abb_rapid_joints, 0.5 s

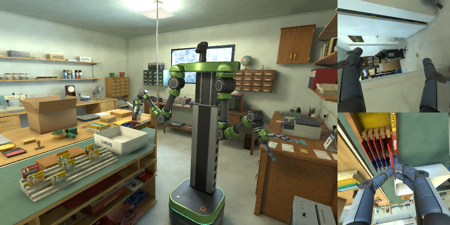R joints 87 17 122 17 -102 -161, 192 -664 177, 37 11 -92, -4 99 11, 0, tips 0 -7 145, 12 8 147, -12 8 146. L joints 56 0 133 0 -101 0, 369 636 196, 55 78 -31, -18 -25 -95, 126, tips 0 75 145, 12 -74 147, -12 -74 147. Torso joints 612. Base. Camera 1431 666 587, -79 -57 -22, -59 81 1
T_ROB_R: MoveAbsJ [86.6,17.0,122.2,16.8,-102.2,-160.8], vmax, fine, tool0;
T_ROB_R: g_MoveTo 0.0;
T_ROB_R: Set_thumb [0.0,-7.2,145.2];
T_ROB_R: Set_index [11.5,7.5,146.5];
T_ROB_R: Set_middle [-11.5,8.4,146.1];
T_ROB_L: MoveAbsJ [55.5,0.0,132.6,0.3,-100.6,-0.4], vmax, fine, tool0;
T_ROB_L: g_MoveTo 126.1;
T_ROB_L: Set_thumb [0.0,75.2,145.4];
T_ROB_L: Set_index [11.5,-74.1,146.5];
T_ROB_L: Set_middle [-11.5,-74.1,146.5];
Set_torso [611.6];
Set_base [0.0,0.0,0.0];

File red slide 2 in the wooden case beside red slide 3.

T_ROB_R: MoveAbsJ [88.5,15.6,116.2,19.9,-98.5,-161.5], vmax, fine, tool0;
T_ROB_R: Set_thumb [0.0,1.0,141.9];
T_ROB_R: Set_index [11.5,-1.3,142.6];
T_ROB_R: Set_middle [-11.5,1.3,143.1];
Set_base [0.2,-0.1,0.0];
